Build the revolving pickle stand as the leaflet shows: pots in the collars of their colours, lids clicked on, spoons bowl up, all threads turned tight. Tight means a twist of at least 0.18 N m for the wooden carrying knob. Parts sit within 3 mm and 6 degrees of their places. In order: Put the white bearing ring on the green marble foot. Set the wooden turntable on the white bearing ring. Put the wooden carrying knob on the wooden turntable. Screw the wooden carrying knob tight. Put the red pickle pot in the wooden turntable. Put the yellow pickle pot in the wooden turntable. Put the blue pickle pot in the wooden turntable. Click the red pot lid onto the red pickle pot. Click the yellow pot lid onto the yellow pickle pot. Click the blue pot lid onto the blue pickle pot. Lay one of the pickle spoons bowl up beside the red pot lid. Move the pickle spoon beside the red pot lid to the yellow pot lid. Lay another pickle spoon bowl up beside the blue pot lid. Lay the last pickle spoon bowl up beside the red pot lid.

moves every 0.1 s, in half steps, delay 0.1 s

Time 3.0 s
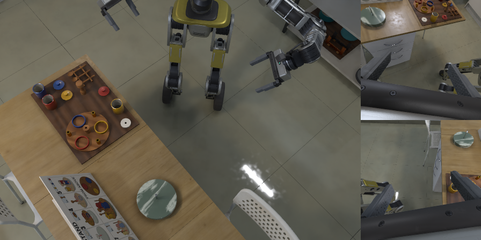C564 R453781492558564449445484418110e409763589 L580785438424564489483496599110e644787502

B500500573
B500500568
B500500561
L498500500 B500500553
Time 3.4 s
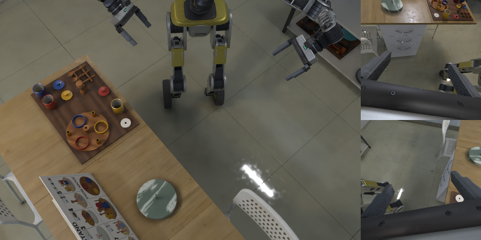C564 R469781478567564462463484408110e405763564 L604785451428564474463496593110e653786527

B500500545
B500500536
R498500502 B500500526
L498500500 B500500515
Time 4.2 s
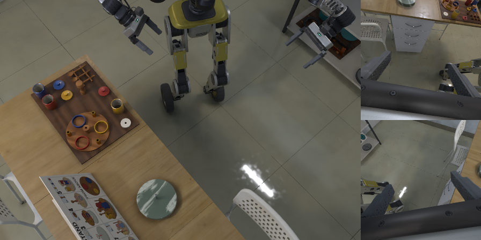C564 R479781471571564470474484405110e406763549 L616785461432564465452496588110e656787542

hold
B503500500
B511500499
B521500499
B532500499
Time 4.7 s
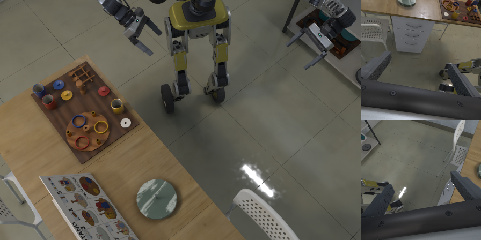C564 R479781467571564470474484405110e407763545 L617785457432564465452497588110e657787537

B541500498
B548500497
B555500497
B560500497
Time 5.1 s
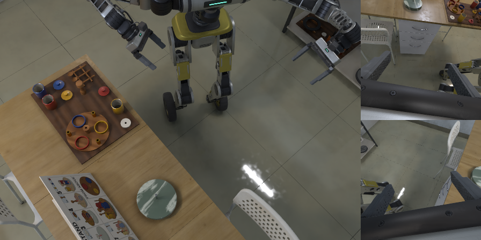C564 R484781448571564470473484405110e412764526 L622785436432564466453497588110e662787517

B564500497
B567500497
B568499497
B568499496
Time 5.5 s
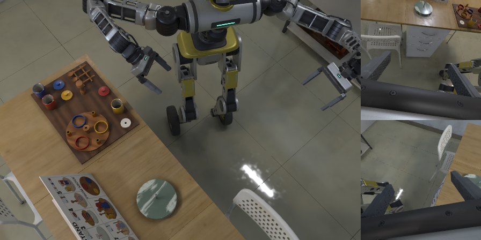C564 R490781420570564469473484405110e419763499 L628785407431564467454496589110e669787487

B566500496
B562500497
B556500498
B550500498
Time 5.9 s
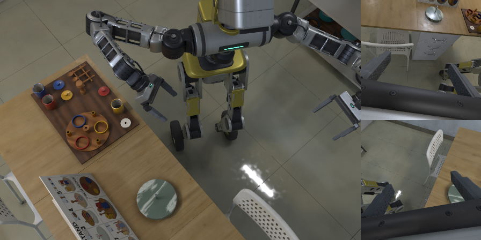C564 R495781394570564468472484405110e425763474 L633785379431565467455496589110e675787459

B543500498
B534500498
B525500498
B515500499
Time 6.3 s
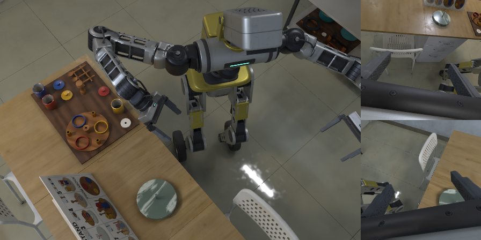C564 R498781378570564468471484406110e428763459 L636785363431565468455496589110e678787443

B506500498
B501500489
B499500473
R498500500 L498500498 B500500456
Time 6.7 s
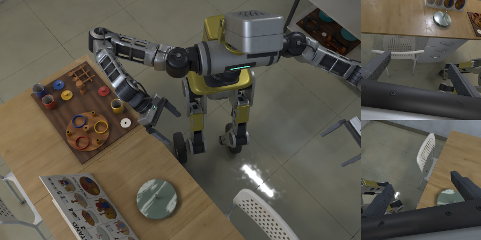C564 R495781380569564465468484407110e428763462 L632785359429564470459496591110e677787437

L496500498 B500500443
R498500500 B501500436
R498500502 B501500436
L500500500 B500500443
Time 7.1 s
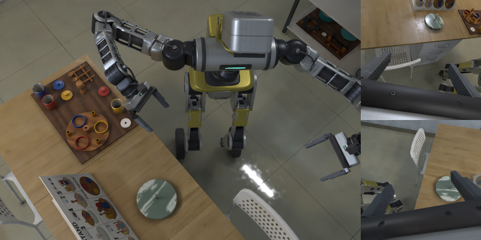C564 R480781392561564453451484414110e430764485 L611785346425564484476496597110e670787414

B500500454
R502500500 B500500470
L502500500 B500500487
R504500497 L504500501
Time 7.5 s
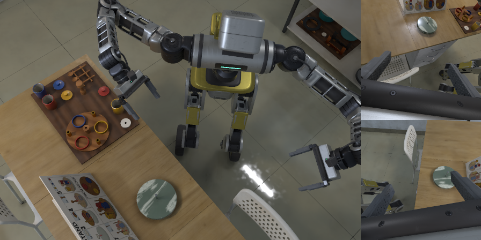C564 R474781399556564447443484420110e433764497 L599785341424565491486496599110e665787403

L504500501
hold
hold
hold
hold
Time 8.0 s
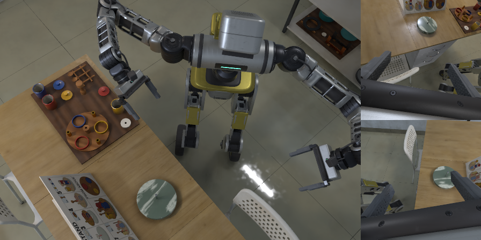C564 R474781399556564448443484419110e433763497 L600785341424564491485496599110e665787404

E491501
E467503
E435505
E407507
E396508
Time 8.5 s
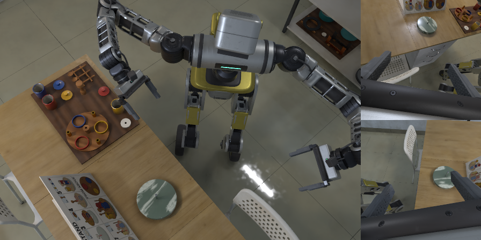C564 R474781399556564448443484419110e433763497 L600785341424564491485496599110e665787403

E405508
E434505
hold
hold
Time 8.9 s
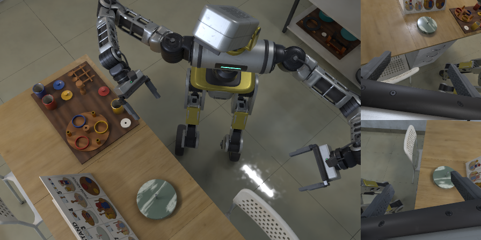C564 R474781399556564448443484419110e433763497 L600785341424564491485496599110e665787403

hold
hold
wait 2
R500500500500500500460
R500500500500500500460
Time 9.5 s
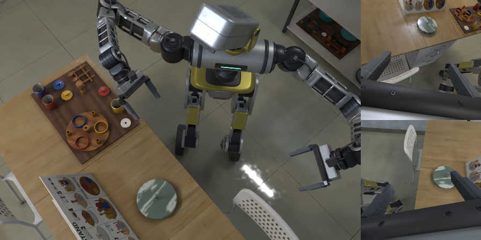C564 R474781399556564448443484419110e433763497 L600785341424564491485496599110e665787403

R500500500500500500464
hold
hold
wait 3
R499504499500498503500
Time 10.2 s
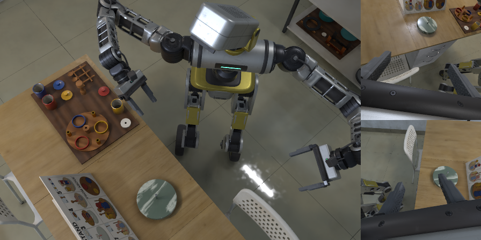C564 R474781399556564448443484419066e433763497 L600785341424564491485496599110e665787403

R497506497501494507500
R496508496501492510500e494486484
R495512494501490513500e494480484
R496514493502488514500e490482477
